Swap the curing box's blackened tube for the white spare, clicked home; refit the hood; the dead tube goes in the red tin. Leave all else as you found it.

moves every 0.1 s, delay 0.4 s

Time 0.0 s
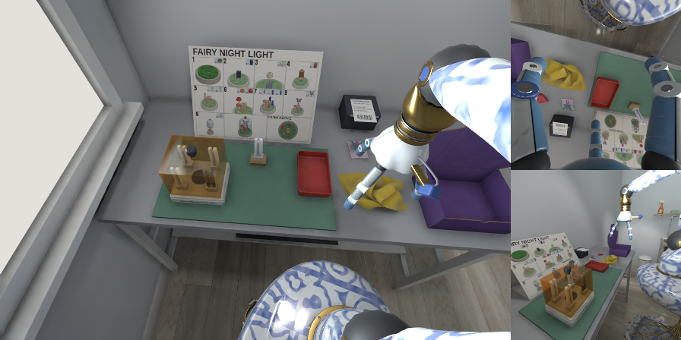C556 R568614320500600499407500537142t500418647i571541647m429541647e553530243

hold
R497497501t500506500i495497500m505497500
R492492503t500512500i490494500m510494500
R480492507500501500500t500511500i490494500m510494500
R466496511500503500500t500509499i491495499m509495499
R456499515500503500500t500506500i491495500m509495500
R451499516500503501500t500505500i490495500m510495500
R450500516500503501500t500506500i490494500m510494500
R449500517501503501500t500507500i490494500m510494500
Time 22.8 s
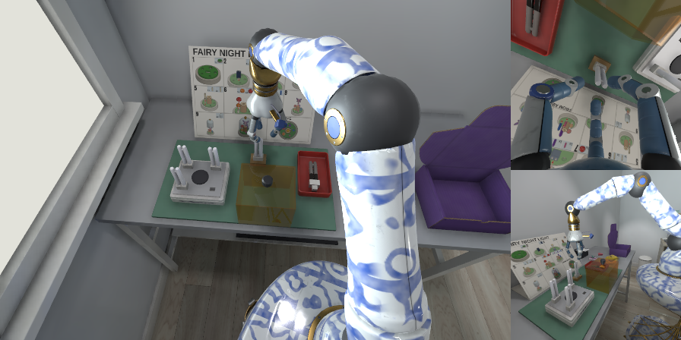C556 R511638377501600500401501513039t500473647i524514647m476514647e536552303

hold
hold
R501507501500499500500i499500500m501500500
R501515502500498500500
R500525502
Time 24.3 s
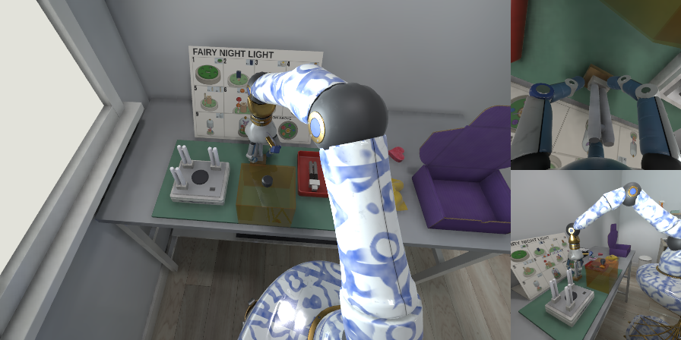C556 R510664378500600500400500509038t500473647i523514647m477514647e534560311

Rt500503500i497498500m502498500
Rt500505500i495497500m504497500
Rt500505500
Rt500505500i495497500m504498500
Rt500505500i495497500m504498500
Rt500505500i495497500m504498500
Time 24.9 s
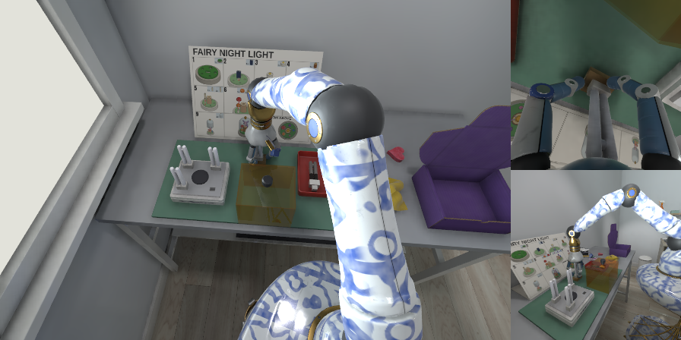C556 R510666378500600500400500509037t500473647i523513647m477513647e534562312

Rt500505500i495497500m504497500
Rt500503499i496497498m504498499
Rt500508496i488493493m511494494
Rt500514492i481489488m519490489
R500499500t500516491i479488486m521489487
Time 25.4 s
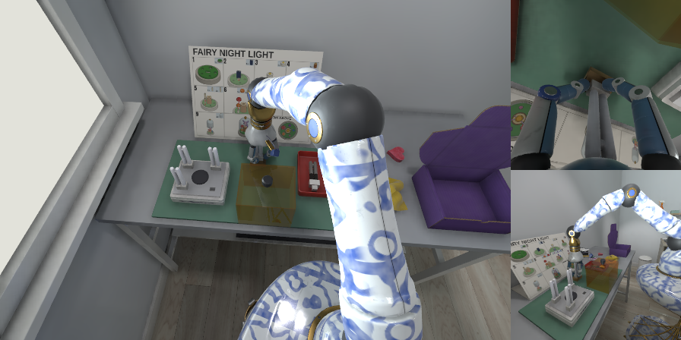C556 R510666378500600500400500509023t500481647i516510647m482510647e534562312

R500493500t500515492i480489487m520489488
R500487500t500514493
R501483499
R501484499
R500490500
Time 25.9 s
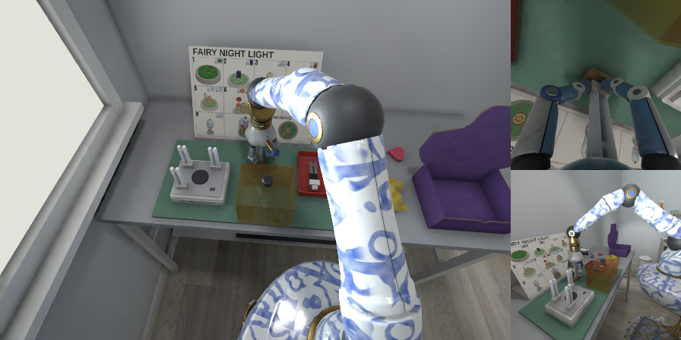C556 R510666378500600500400500509018t500484646i515508646m484509646e534562312

hold
hold
hold
R500490499
R499478498
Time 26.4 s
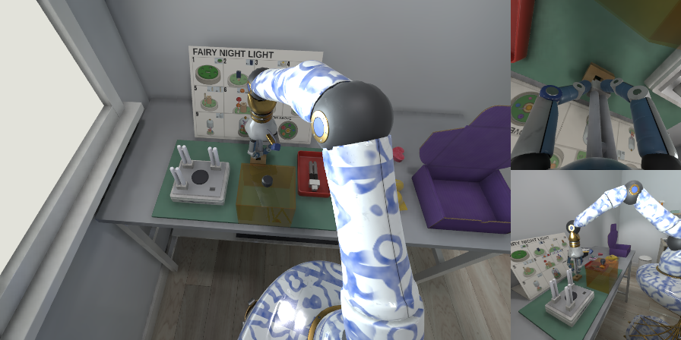C556 R510659378500600500400500509018t500484646i514508646m484509646e535559310

R495465494
R489457489
R479459479500499500500i480490488m520490488
R470467470500497500500
R463480464500497500500
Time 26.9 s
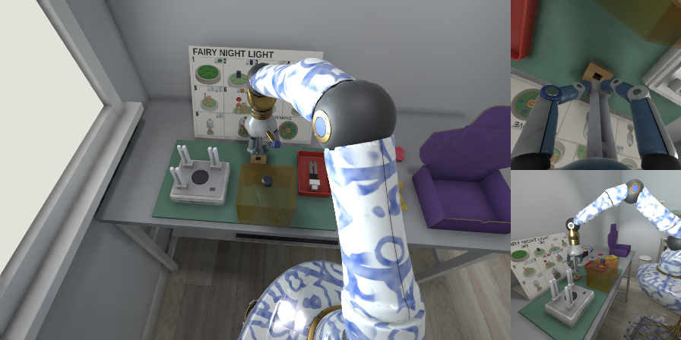C556 R510655378500600500400500509018t500484646i514508646m484509646e535557308

R460490462500497500500
R458498460500497500500
R459503460500497501500e485493482
R464516464
R470527471499498501500
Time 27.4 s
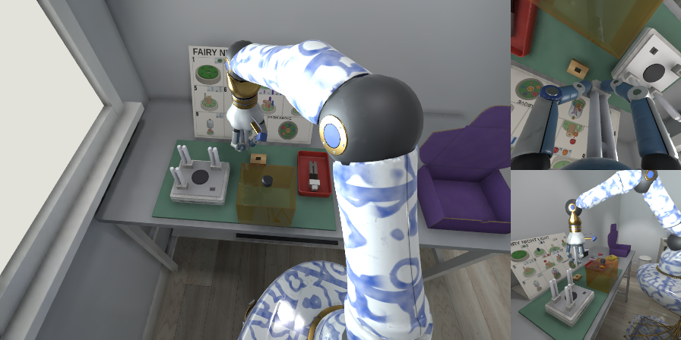C556 R498638366500600501400500506018t500484646i514508646m484509646e533547297

R481533483
R491531492
R498524497500500500500
R500516499
hold
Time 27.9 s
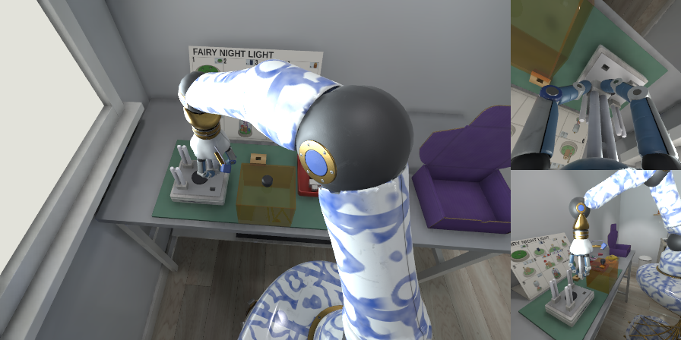C556 R478643348499600501400499502018t500484646i514508646m484509646e526545289

R501502500
hold
hold
R500500501500502501500i480491488m521491488
R500500501500504501500
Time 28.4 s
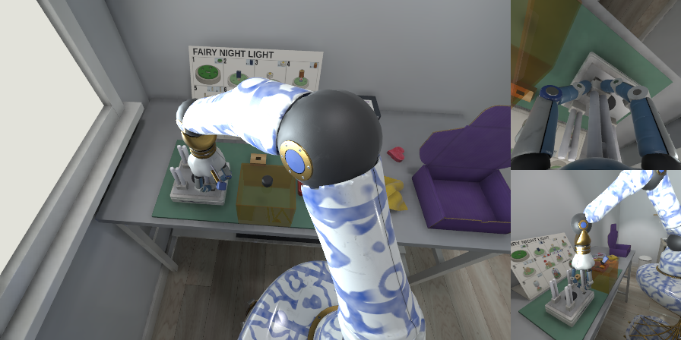C556 R475654345499600501400499502018t500484646i514508646m484509646e522548292

R500500500500505500500
R500500500500505500500
hold
hold
hold
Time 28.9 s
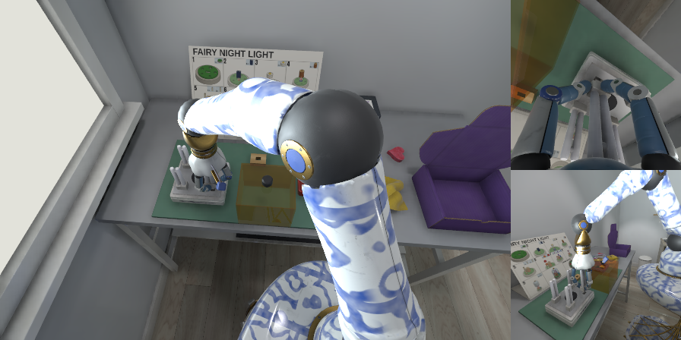C556 R476654345498600501400498505018t500484646i514509646m484509646e523548292

R501503499
R501506499500501500500
R500506500
R500505500
R500505500
R500505500
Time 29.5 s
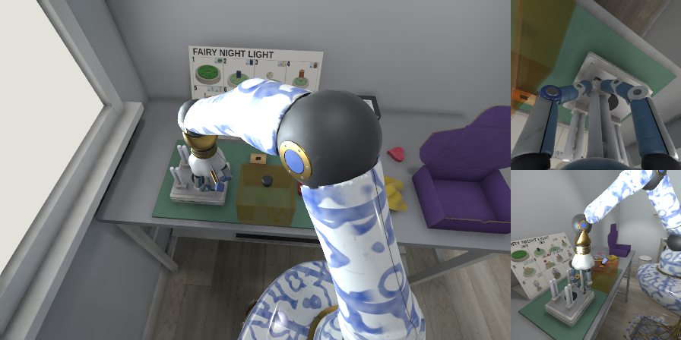C556 R476655345498600501400498509018t500484646i514509646m484509646e522548292

R500503500
hold
hold
R500502500
R500505500
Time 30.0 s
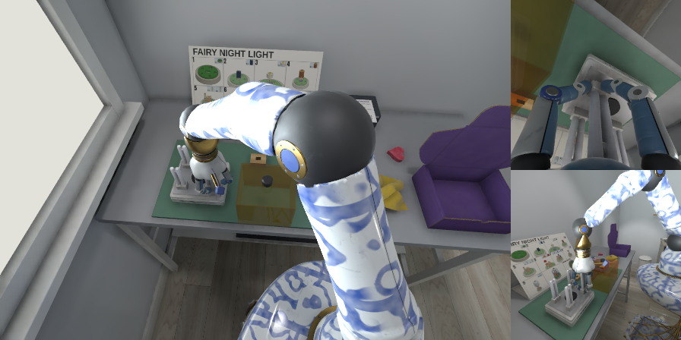C556 R476658345499600501400498510018t500484646i514509646m484509646e521549293

R500507500
R501507500
R501508500
R500509500500500500500
R500509500t500512494i479491489
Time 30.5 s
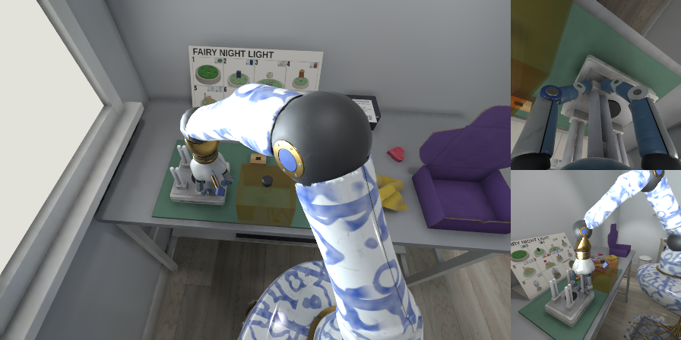C556 R476660345499600501400498510018t500484646i514509646m484509646e521550294

Rt500513493i480488488m519489489
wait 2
R500505500
R500501500
R500499500
R500497500
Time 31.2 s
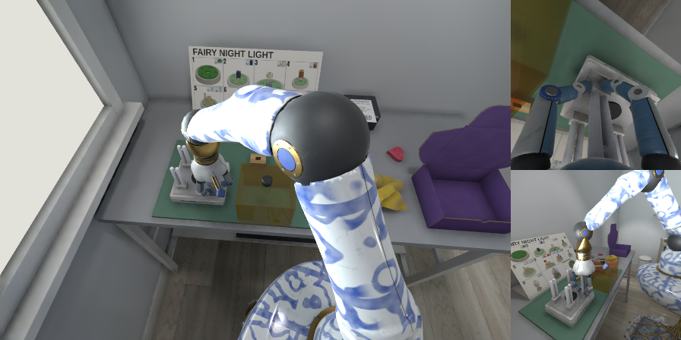C556 R475661346498600502400498510017t500485645i515508645m485508645e521550295

R500497500
Rt500512495i482490490m517491491
Rt500514493i480489488m519490489
hold
Rt500511495i485492492m515492492
R500499500t500504499i495497498m505497498
Rt500499500i501500500m499500500
R500500500t500499500i501501500m499501500
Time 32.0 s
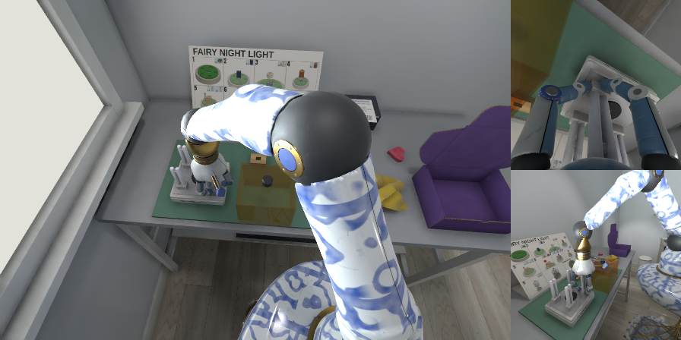C556 R476660345498600501400498510019t500483646i516508647m484509646e521550294

Rt500498499i501501499m499501499
Rt500498499i501501499m498501499
Rt500495500i505503500m496503500
Rt500494501i505504500m496503501
hold
R501498499
R501490499
R500480500t500499500
R500466500
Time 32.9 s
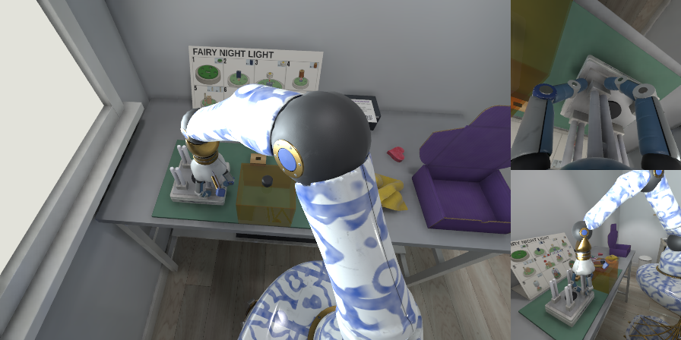C556 R476660345498600501400498510032t500477646i521511646m479512646e521550294

R502454499
R508448498
R515449497500501500500
R522458496500506499500
R528469494499512499500
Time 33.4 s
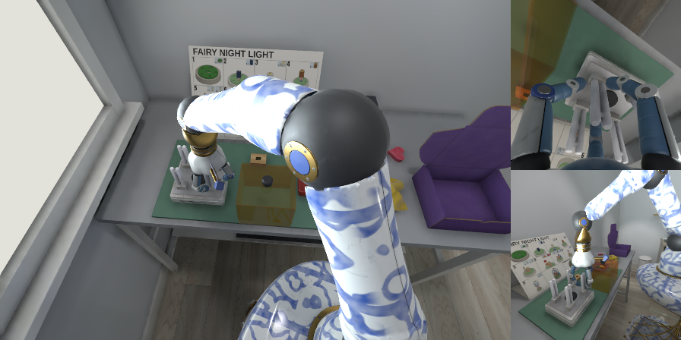C556 R476649345498600502400498510035t500475646i522513646m478512647e523547291

R534481493498516499500
R539489492498518499500
R543495492499519499500
R545499491499519499500
R543503491499518499500
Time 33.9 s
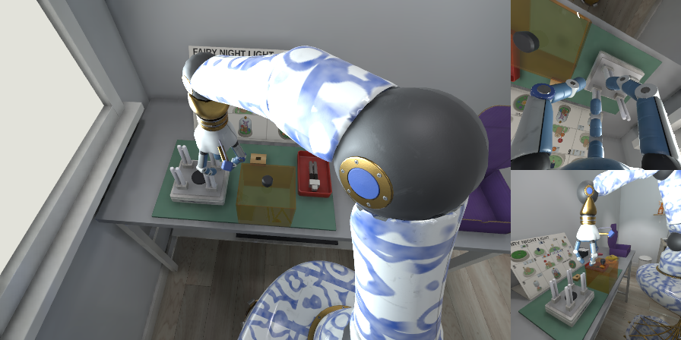C556 R486628343498600502402498521035t500475646i522513646m478512647e532539280

R538505493499516499500
R526509495499510499500
R513512497499504499500
R504509499
R501504500
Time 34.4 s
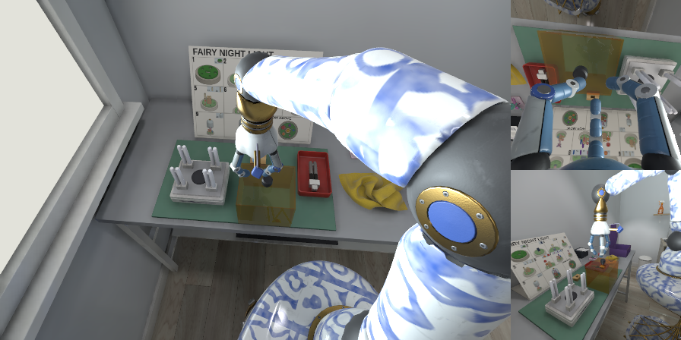C556 R508627338499600501415499552035t500475646i522513646m478512647e541533270

hold
hold
R500505500t500499500
R501511500
R501516501
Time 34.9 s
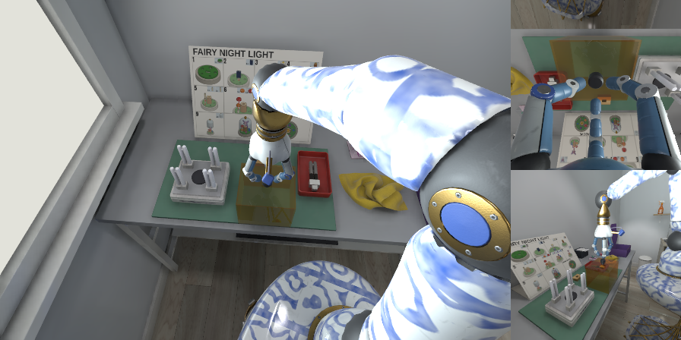C556 R513630337500600500418500557035t500475646i522513646m478512647e543533269

R500516501
R500513500
R500510499
hold
hold
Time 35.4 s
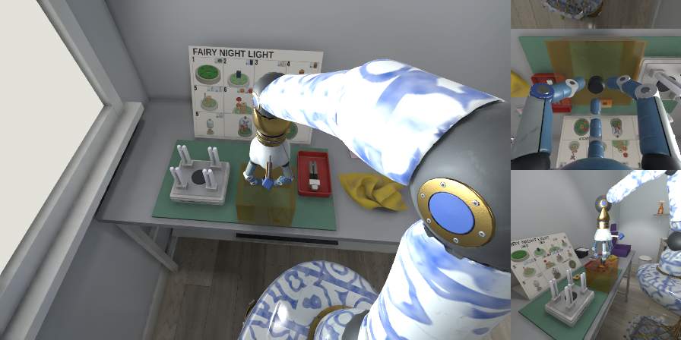C556 R514635338500600500418500557035t500474646i522513646m478512647e542533271

R500500500
Rt500504500i497498500m504498500
hold
Rt500504501i497498501m504498500
Rt500504501i497498501m504498500
Rt500505500i496498500m501500500
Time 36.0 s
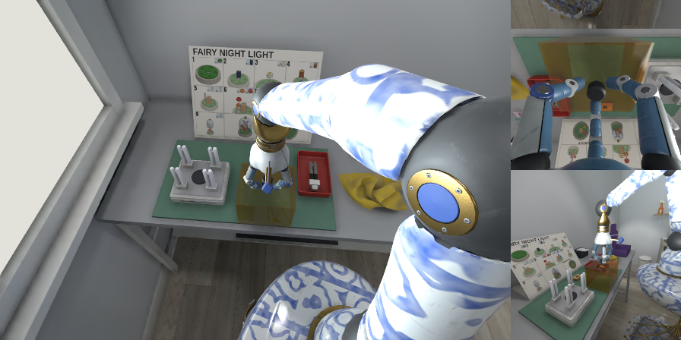C556 R514639337500600500418500557035t500474646i522513646m478512647e541534273

Rt500506500i495497500
Rt500504498i495498498m505497498
Rt500509496i488494494m513492494
Rt500512494i485491491m517490491
hold
R500495500
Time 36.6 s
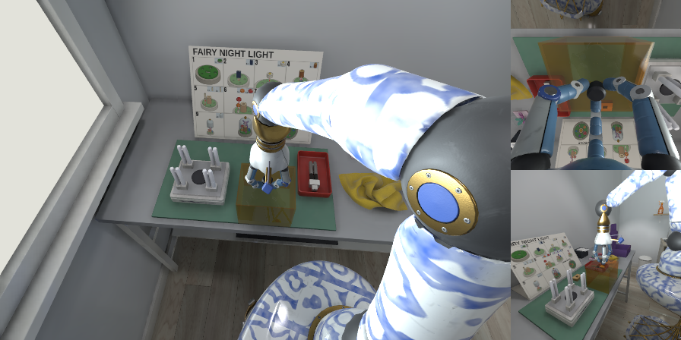C556 R514639337500600500418500557025t500481648i518510648m481511647e541534273

R500487500
R500482500t500512494i484492491m516491491
R501481500
R501485500t500513493i482491490m518490490
R500492500t500515493i481489489m520489489
Rt500515492i480489488m521489488
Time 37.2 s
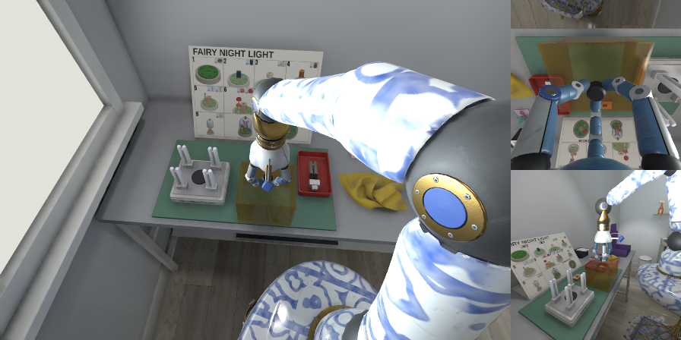C556 R514636337500600500418500557022t500482647i517509647m483509646e542534271

hold
hold
R500489500
R500478500
R500464499
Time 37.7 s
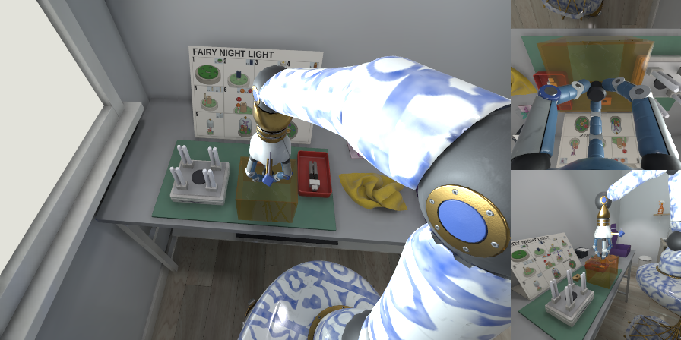C556 R514631337500600500418500557022t500482646i517509646m483510646e543533269

R498454500
R490449503
R481450507
R468459512500501500500
R458470516
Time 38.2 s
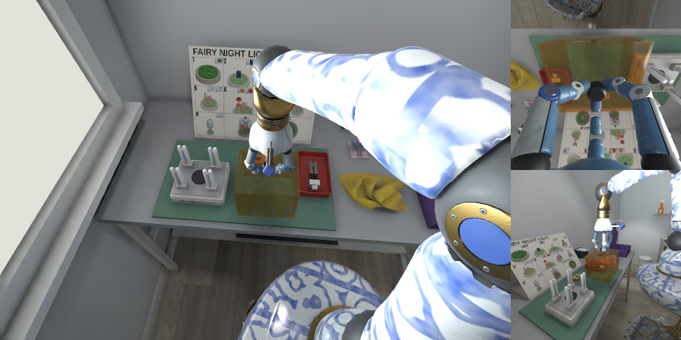C556 R514621337500600500418500557022t500482646i517509646m483510646e544532266

R451483518e475512529
R448492519
R447497519501500501500
R448499520
R451500519
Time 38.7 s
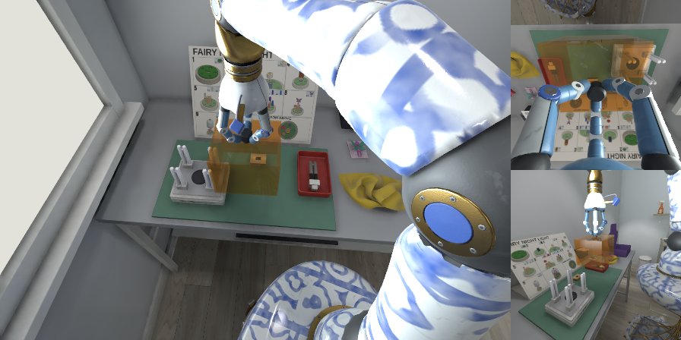C556 R498600343500600500419500558022t500482646i517509646m483510646e540533270

R455501517
R469505511
R483508506501501501500
R494505503i479490488
hold
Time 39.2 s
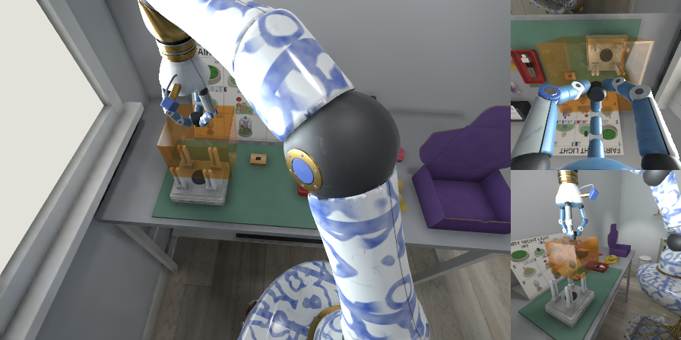C556 R471599353501600501419500558022t500482646i517509646m483510646e523545288

hold
hold
hold
R499506500
R498516499500499501500
